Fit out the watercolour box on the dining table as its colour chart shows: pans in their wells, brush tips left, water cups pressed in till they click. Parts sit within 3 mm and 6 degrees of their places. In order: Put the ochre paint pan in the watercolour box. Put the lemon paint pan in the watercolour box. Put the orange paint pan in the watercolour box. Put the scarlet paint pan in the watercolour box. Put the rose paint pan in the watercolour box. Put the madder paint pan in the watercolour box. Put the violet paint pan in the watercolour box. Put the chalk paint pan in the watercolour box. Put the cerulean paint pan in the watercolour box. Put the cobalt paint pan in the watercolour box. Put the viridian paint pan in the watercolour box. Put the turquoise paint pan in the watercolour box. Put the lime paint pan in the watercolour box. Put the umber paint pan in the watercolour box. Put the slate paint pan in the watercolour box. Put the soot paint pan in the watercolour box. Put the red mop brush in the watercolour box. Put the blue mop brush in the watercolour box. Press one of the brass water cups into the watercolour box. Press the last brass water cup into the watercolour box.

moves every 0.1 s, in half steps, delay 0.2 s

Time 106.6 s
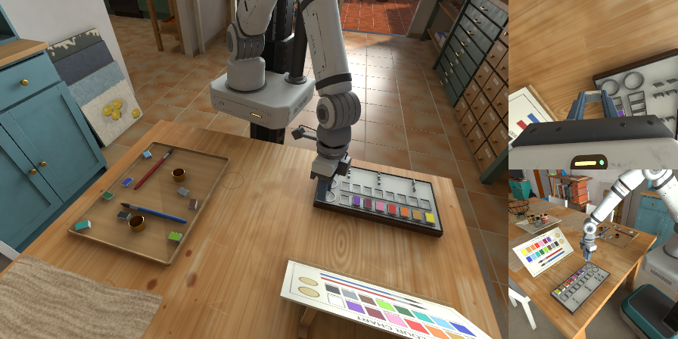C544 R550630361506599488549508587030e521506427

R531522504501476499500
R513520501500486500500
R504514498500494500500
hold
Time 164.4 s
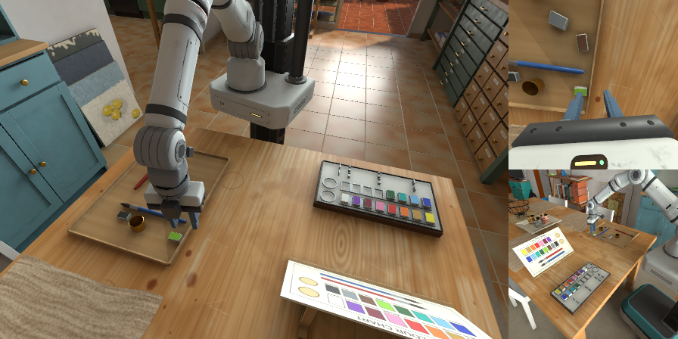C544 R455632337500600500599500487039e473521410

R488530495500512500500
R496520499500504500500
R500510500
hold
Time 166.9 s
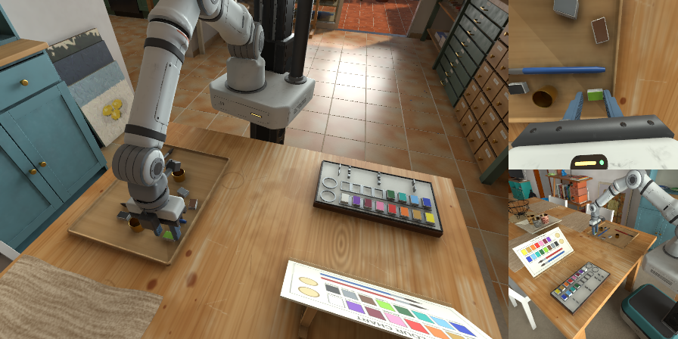C544 R447641337500600500597499477039e468527408

hold
R499506499
hold
hold
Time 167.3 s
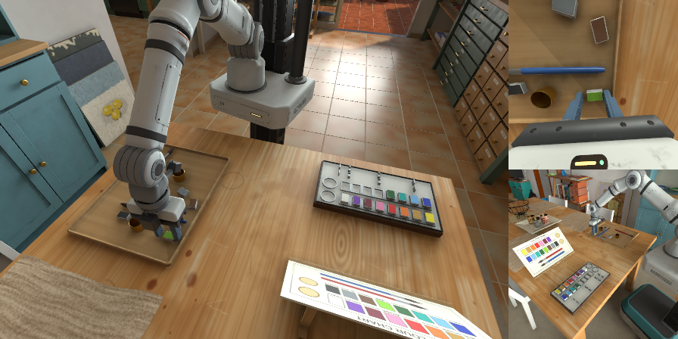C544 R447642337500600500597500477039e468527408

hold
R501504499500500500489
hold
hold
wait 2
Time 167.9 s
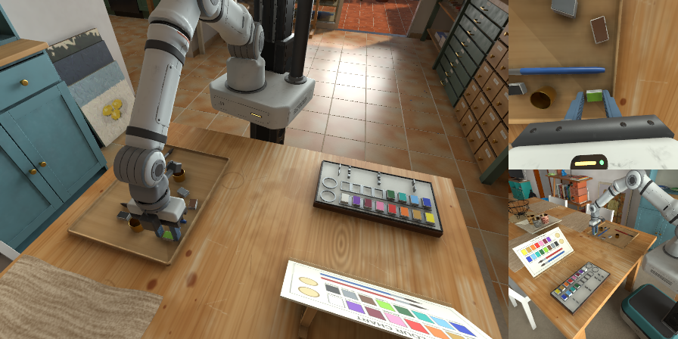C544 R447642337500600500597500477030e468527408

hold
R500498497
R500488497
R503472500501498501500
R510458501501492501500
R527454505500484500500
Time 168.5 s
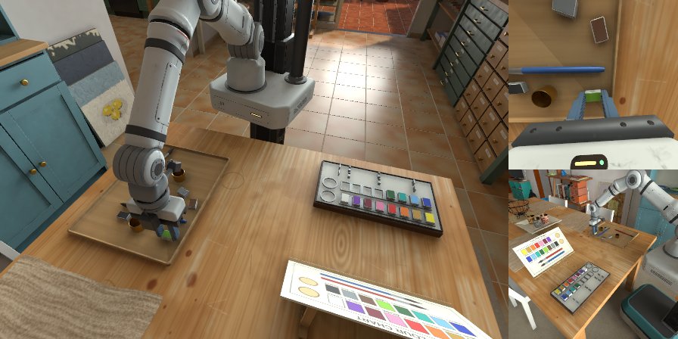C544 R447640337500600500597500477030e468525409

R550462510500476500500
R573478514499470501500
R593492519499470501500
R605500521499470501500
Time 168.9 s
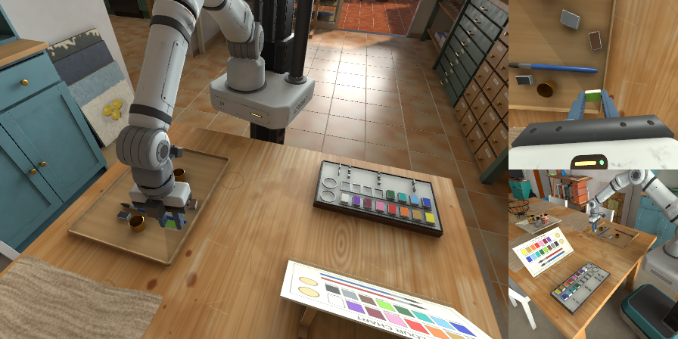C544 R455630339500600500600500491030e474517413

R609504522499470501500
R610504523497470500500
R610504523497470500500
R610502520497470500500
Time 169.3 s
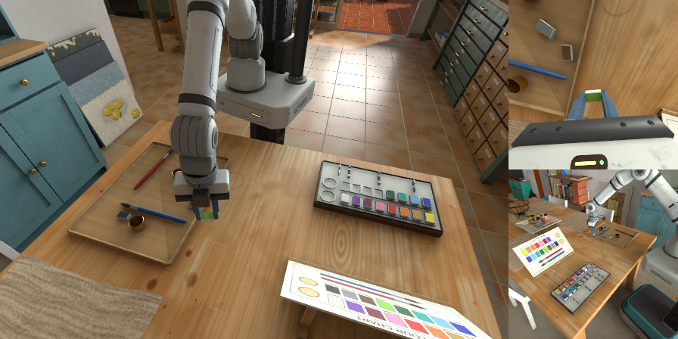C544 R478630344499600498599502514030e487511416

R610504520497470500500
R610504520497470500500
R610504523497472500500
R610504523497472500500
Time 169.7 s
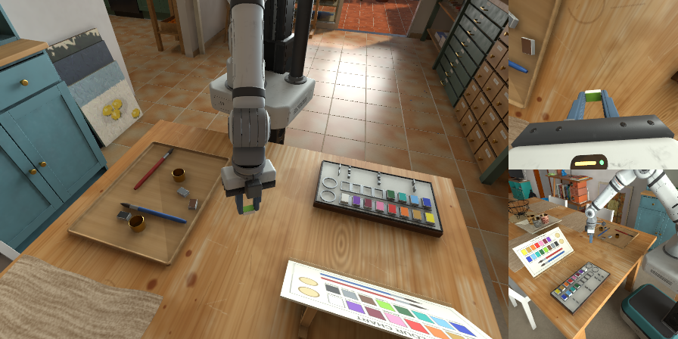C544 R501630349499600495593503536030e499508420

R610502520496470499500
R610502523496470499500
R610504523497470500500
R612504522499470499500
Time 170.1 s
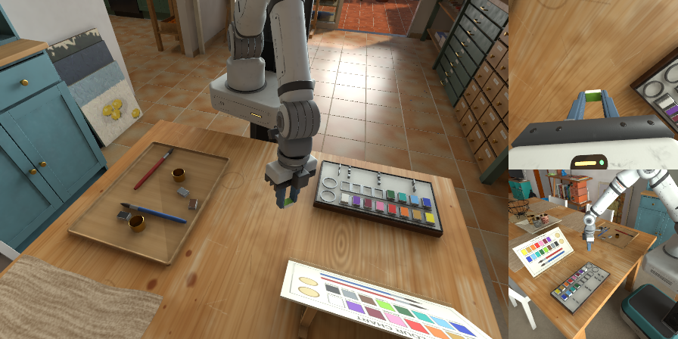C544 R525630355500600492583505555030e511506423

R610504520497470497500
R609504522497470497500
R610502523496470499500
R612502522497470497500
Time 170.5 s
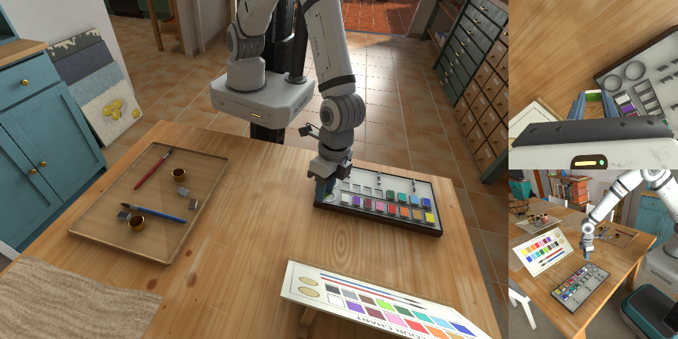C544 R549630360502599489569506572030e522507427

R612504522499470499500
R602506521499472499500
R588506519499472499500
R563510513500472497500
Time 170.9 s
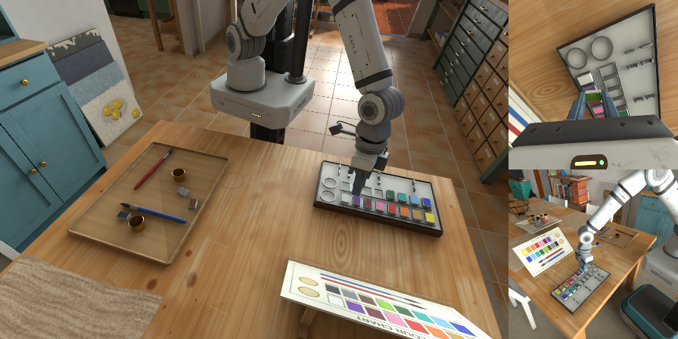C544 R573630365505599488551508586030e534510430

R540518506500474497500
R520520502500480500500
R508516499500490500500
R501512499
